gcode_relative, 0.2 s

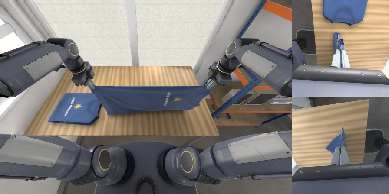R 416 -340 337, 10 0 -99, -99 0 -10, 4. L 415 291 338, 10 0 -99, 99 0 10, 4. Base. Head 0 54. Camera 45 0 754, 58 0 -81, 0 -100 0

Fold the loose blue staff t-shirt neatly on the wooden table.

T1 G91 G1 X-18.7 Y-0.8 Z-17.8 A0.1 B1.7 C0.0 S0.0
T2 G91 G1 X-18.1 Y-0.4 Z-18.6 A-0.1 B1.8 C0.1 S0.0
